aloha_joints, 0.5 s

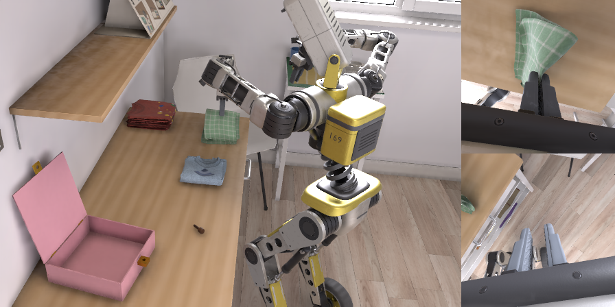R joints 125 68 -108 127 -85 84 -124, 390 -253 251, 30 2 -95, 5 -100 0, 18. L joints 100 2 -115 58 112 -77 97, 527 13 120, -3 3 -100, 71 -71 -5, 3. Torso joints 341. Base. Camera -752 1198 1002, 61 -59 -53, -67 -74 6
[1.739, 0.031, -2.006, 1.019, 1.955, -1.350, 1.685, 0.03, 2.180, 1.183, -1.887, 2.222, -1.488, 1.463, -2.172, 0.17, 0.341, 0.000, 0.000, 0.000]

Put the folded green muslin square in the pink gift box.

[1.758, 0.135, -2.013, 1.124, 1.938, -1.332, 1.743, 0.05, 2.186, 1.215, -1.885, 2.236, -1.492, 1.479, -2.169, 0.17, 0.341, 0.000, 0.000, -0.075]
